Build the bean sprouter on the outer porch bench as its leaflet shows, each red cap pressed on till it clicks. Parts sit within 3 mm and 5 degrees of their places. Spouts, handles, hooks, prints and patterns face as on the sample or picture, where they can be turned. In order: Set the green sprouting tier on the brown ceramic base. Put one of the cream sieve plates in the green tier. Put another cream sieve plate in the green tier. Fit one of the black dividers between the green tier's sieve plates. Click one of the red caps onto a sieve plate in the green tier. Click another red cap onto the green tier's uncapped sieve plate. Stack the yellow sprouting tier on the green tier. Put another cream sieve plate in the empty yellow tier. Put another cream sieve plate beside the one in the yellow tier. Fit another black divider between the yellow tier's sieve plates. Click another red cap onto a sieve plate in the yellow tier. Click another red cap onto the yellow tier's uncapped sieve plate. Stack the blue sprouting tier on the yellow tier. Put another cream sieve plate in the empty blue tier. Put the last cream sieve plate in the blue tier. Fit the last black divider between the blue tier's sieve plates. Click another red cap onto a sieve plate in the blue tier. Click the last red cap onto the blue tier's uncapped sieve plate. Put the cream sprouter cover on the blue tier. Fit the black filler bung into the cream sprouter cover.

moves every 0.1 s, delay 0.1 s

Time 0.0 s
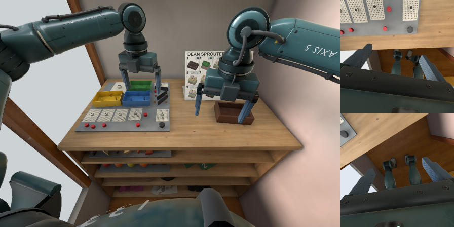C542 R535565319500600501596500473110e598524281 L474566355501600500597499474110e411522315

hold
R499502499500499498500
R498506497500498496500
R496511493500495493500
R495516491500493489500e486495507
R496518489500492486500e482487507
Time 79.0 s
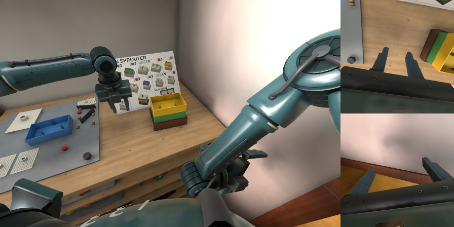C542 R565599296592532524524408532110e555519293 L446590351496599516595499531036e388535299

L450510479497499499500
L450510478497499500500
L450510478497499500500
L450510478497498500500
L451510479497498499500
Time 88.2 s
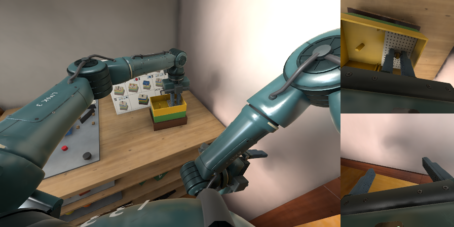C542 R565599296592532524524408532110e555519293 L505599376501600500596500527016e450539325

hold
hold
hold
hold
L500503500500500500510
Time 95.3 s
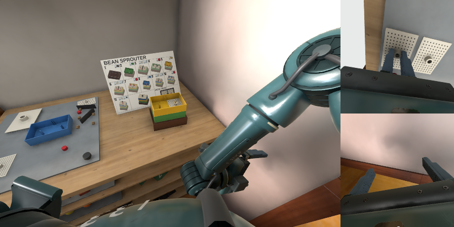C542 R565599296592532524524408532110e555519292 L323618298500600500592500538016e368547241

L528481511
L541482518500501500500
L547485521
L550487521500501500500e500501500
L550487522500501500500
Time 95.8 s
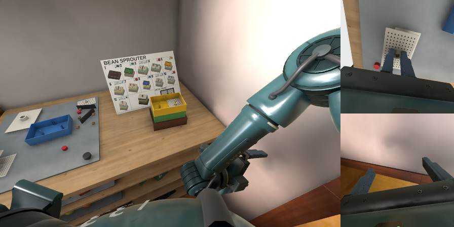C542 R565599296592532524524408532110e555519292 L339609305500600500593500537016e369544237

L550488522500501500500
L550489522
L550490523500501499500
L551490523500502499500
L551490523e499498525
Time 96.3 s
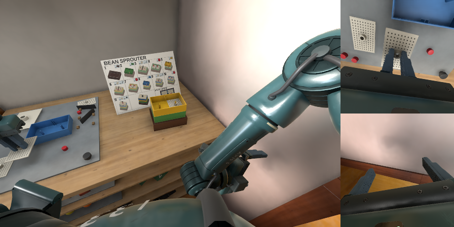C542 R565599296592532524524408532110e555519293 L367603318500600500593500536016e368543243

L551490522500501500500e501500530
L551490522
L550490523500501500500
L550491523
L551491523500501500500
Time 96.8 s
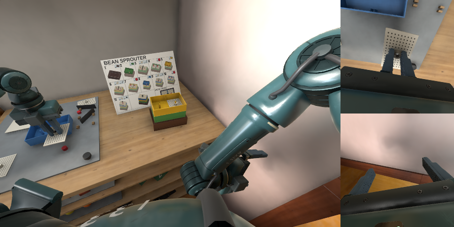C542 R565599296592532524524408532110e555519292 L395598330500600500594500534016e369541260

L551491523500502500500
L551491523
L551492522
L551492522501501499500e523490541
L551492523
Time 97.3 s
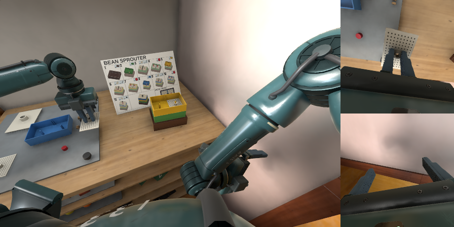C542 R565599296592532524524408532110e555519292 L422593342500600499595501532016e377538284

L551491523501501500500
L552492522500502500500
L552493522
L552494522
L551494523500501500500e542492530
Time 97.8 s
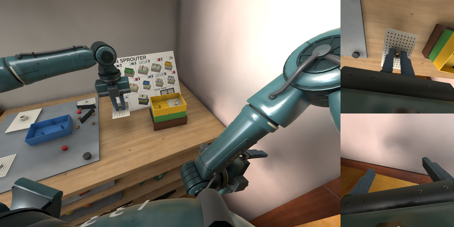C542 R565599296592532524524408532110e555519292 L450589355500600499596500530016e394533306

L551494523e545492527
L551495522501501499500e547495524
L546498519
L539499516500501500500
L528501512500501500500
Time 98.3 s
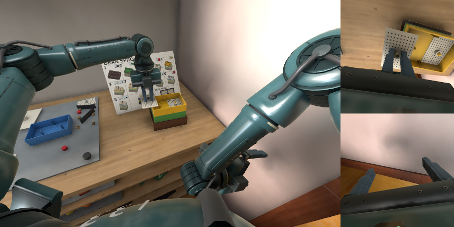C542 R565599296592532524524408532110e555519292 L477586367500600500596500528016e419530320

L518503508
L508503504
hold
hold
L500501500
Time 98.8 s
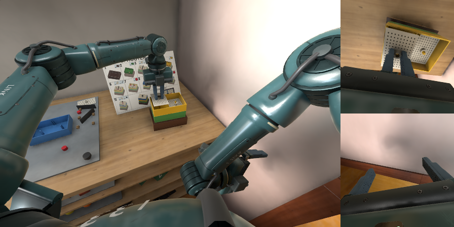C542 R565599296592532524524408532110e555519292 L486587371500600500596500528016e429531323

L500505500500501499500
L500509499
L500510500
L500510500
L500511500
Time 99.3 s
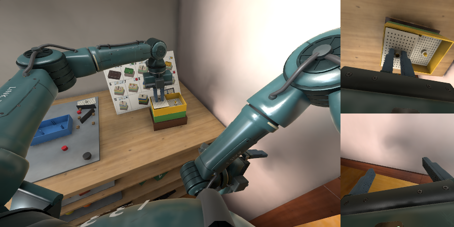C542 R565599296592532524524408532110e555519292 L486590371501600500596499527016e428533323

L500512500
L500514500
L500516500
L500515500
L500511500
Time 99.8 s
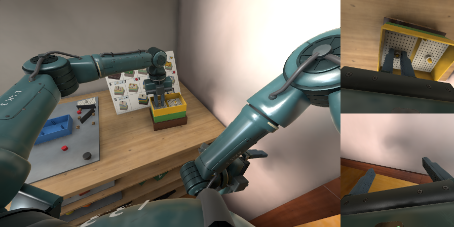C542 R565599296592532524524408532110e555519292 L486598370501600500596500527016e428536323

L500506500e499499499
hold
hold
L500502500500500500510
hold
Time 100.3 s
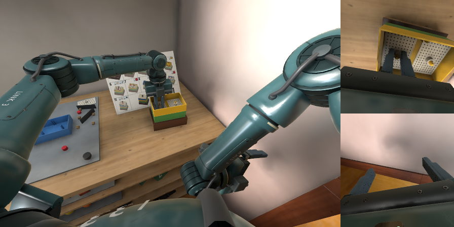C542 R565599296592532524524408532110e555519293 L486600371501600500596499527016e429537324

hold
hold
L499501500
L499496500
L499487500
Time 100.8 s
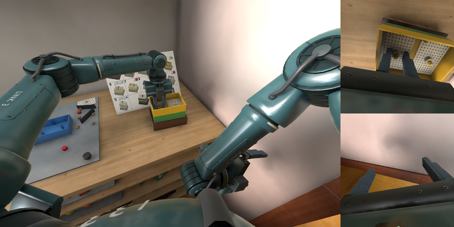C542 R565599296592532524524408532110e555519293 L486600370501600500596499527026e428537323

L500472500
L497462500
L481469500501503500500
L463483501503506500494
L451497503504508500500e459496485
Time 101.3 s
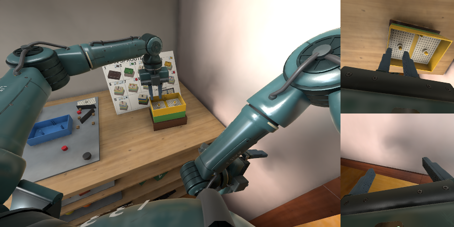C542 R565599296592532524524408532110e555519293 L481586371501600501597499524026e425532322

L449504503504508500500
L449508502504508501500
L449509502504509501500
L448510502503509500500
L448511502503508500500
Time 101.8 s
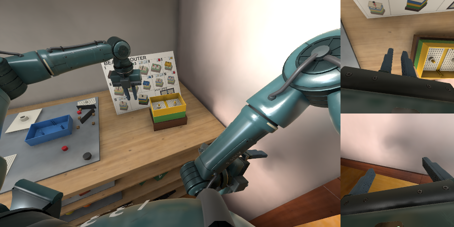C542 R565599296592532524524408532110e555519293 L453589372501600509600498508020e404533313

L448512502504508500500e471506477
L449512502504508500500e474504477
L449513502504508500500e476505476
L450514502504508500500e479506477
L450514502504508500500
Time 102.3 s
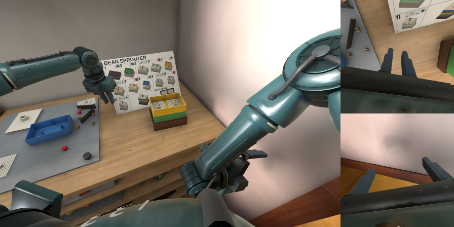C542 R565599296592532524524408532110e555519293 L425595373504599516600498492020e388536300

L450515502504508500500
L452516502504508500500
L454516502504508501500
L462515502503507501500
L470515501502505500500
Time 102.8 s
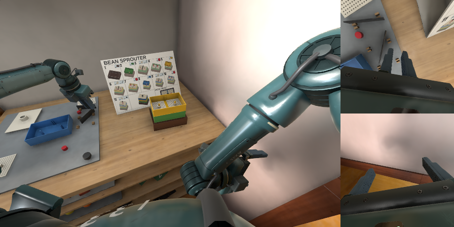C542 R565599296592532524524408532110e555519292 L399603373506597522597500477020e380540290

L481512501501503500500
L490509501501502500500
L497505500
hold
hold
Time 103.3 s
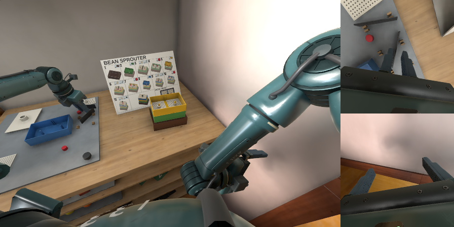C542 R565599296592532524524408532110e555519292 L392608374507597524596500473020e379541288

hold
hold
hold
L501500500
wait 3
L499504500500499500500
L498509500
L498515500500499500500
L499518500500499500500
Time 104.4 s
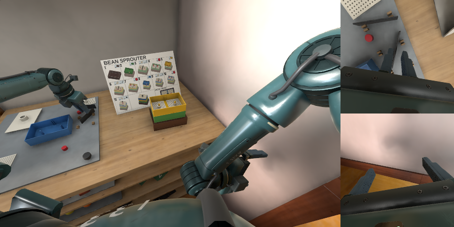C542 R565599296592532524524408532110e555519292 L392610374506597524597500474020e379541288

L499515500
L499510500
L500505500
hold
hold
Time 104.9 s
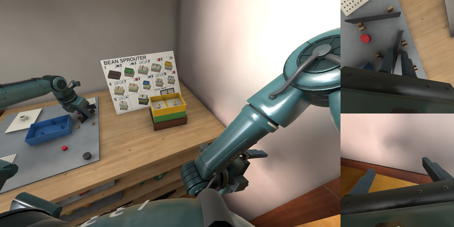C542 R565599296592532524524408532110e555519292 L391617374506597524597500475020e380543289

L500499500500500500480
hold
hold
hold
hold
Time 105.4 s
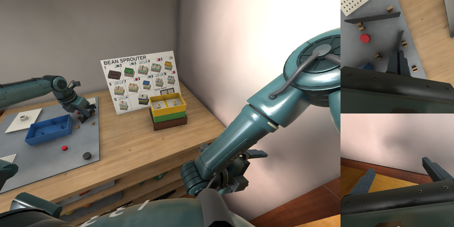C542 R565599296592532524524408532110e555519292 L391616374506597524597500475002e380543289

hold
L500499500
L500493500
L500484500
L503471500500499500500
L510462499500498500500e497490497
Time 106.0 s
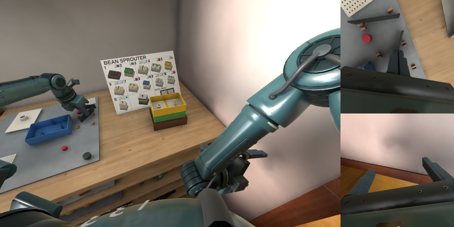C542 R565599296592532524524408532110e555519292 L391613374506597524597500475001e379542289

L527466499499496500500e500490502
L542475500499494500500e505493509
L550482500498493501500e510496514
L553483499498492501500e513494518
L554485499499492500500e514493519
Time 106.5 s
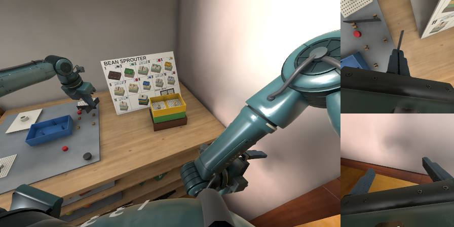C542 R565599296592532524524408532110e555520293 L408598374504597523599500483001e381539291

L553486499499492500500
L553488499498492500500
L554488500498493500500
L554488500498493499500
L554488499499492499500e530490525
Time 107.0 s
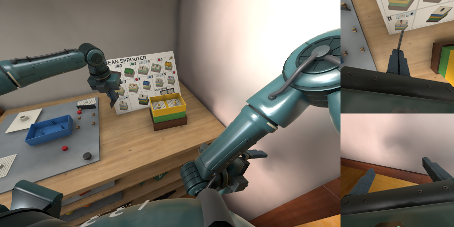C542 R565599296592532524524408532110e555519293 L437591373501598520600500498001e391535303

L554489499499492500500
L554490499499492500500
L555491499498492500500
L555493499498492500500
L554493499499493499500
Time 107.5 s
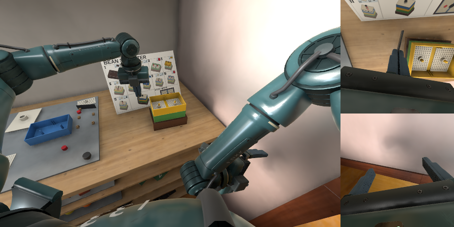C542 R565598296592532524524408532110e555519292 L467584373498598517599500513001e410530316

L552495499499493499500e544493515
L545498499499493500500
L537500499499495500500
L524503499499497500500
L513504500500498500500
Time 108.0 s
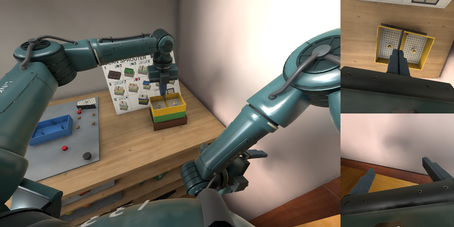C542 R565599296592532524524408532110e555519292 L492582373496599515597500525001e432529323

L506503500
hold
hold
hold
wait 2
L499500501
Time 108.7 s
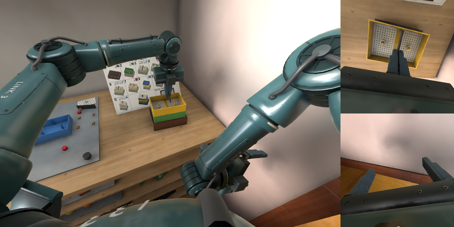C542 R565599296592532524524408532110e555519292 L496584372496599515596500527001e436529324

hold
hold
hold
L499504500
L498509500501500499500
L498510500
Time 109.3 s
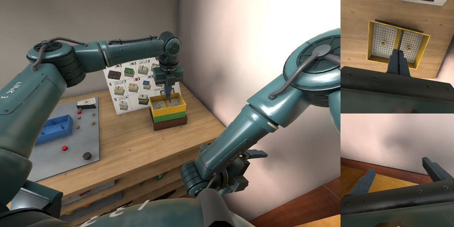C542 R565599296592532524524408532110e555519292 L496585373496599515596500527001e435530324

L499507501
L500506502
L500506503501500501500
L500506501505500502500
L500506500508500502500
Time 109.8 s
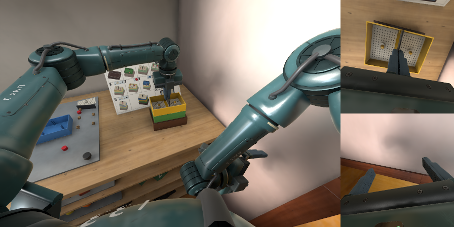C542 R565599296592532524524408532110e555519292 L495589374496598517596500527001e434532324

L500507499506500501500
L500509500504500501500
L500513500
L500514500
L500513500e500503500
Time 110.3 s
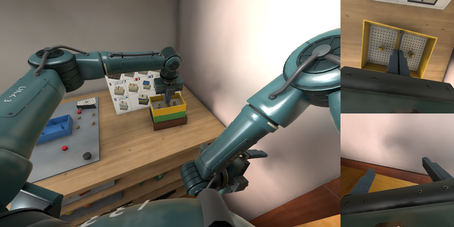C542 R565599296592532524524408532110e555519293 L495594373494597525596499527001e433533324

L500510500
L500505500
hold
hold
hold
hold
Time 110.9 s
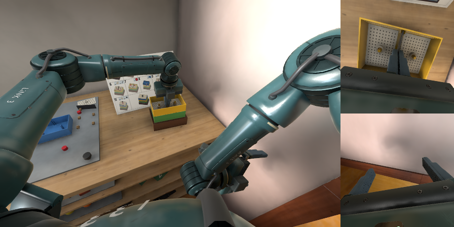C542 R565599296592532524524408532110e555519293 L495597373494597525596499527001e433534324

L500502500500500500515
hold
hold
hold
L500496500
L500489500
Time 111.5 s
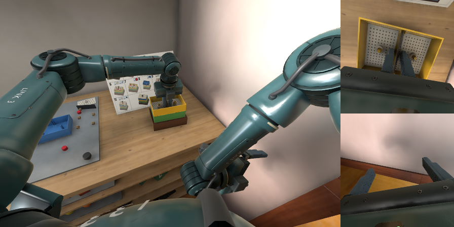C542 R565599296592532524524408532110e555519292 L495598373494597525596499527016e433535324

L500477500
L499463499
L488464493499498500500
L469478483499496499500e467487491
L454494475499494499515e452495486
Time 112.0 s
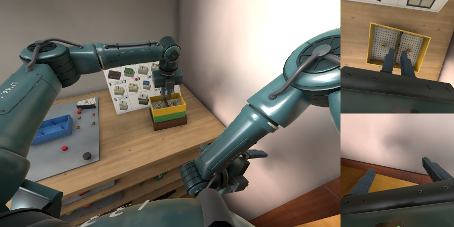C542 R565599296592532524524408532110e555519292 L493584372494597524596499528016e431529323

L450502472498493499500e449500482
L451506471497492499500
L451507472497492499500
L451507472498493499500
L450508471498493499500
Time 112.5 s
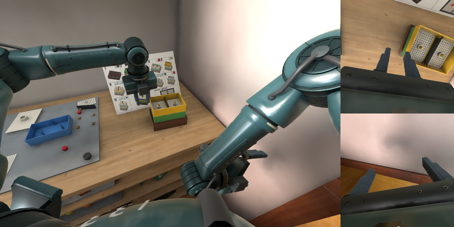C542 R565599296592532524524408532110e555519293 L468584357493598520592498540031e405529313

L451509471498493499500
L451509472497493499500
L452508472497493499500
L452508472498492499500
L451509472498493499500
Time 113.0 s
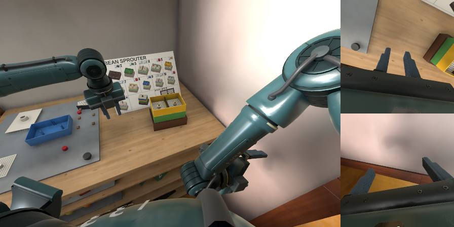C542 R565599296592532524524408532110e555519293 L442588342494599516586497551031e382535293

L452509472497493499500
L452509472497493499500
L452509472498493499500e486513444
L452509472498493499500e489515444
L453509472498493499500
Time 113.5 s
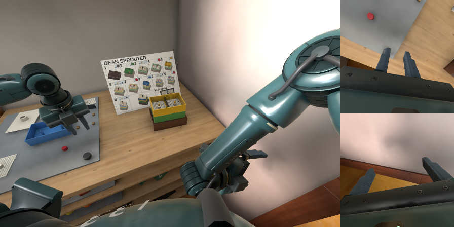C542 R565599296592532524524408532110e555519292 L415593326495599512578497562031e369541264

L452510472497493499500
L452510472497493499500
L452510472498493499500
L453510472498493499500e507507459
L453511472498493499500e509508465
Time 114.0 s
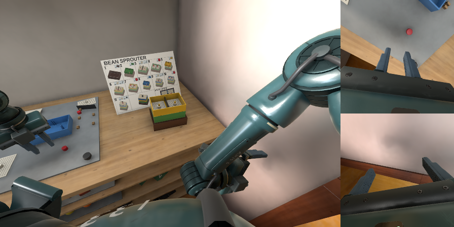C542 R566599296592532524524408532110e555519293 L390598311496600507569497572031e369546236

L453511473498493499500
L453511472498493498500
L454512473498493498500
L454512473498493499500e506502484
L455513474498493499500e505504488
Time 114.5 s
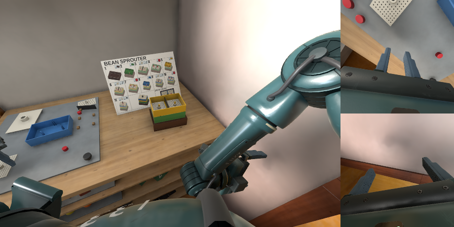C542 R565600296592532524524408532110e555520293 L364605296499600503559498581031e373549220

L459513476498493499500
L465512480498495499500
L475511485499496500500
L485509491
L492506496
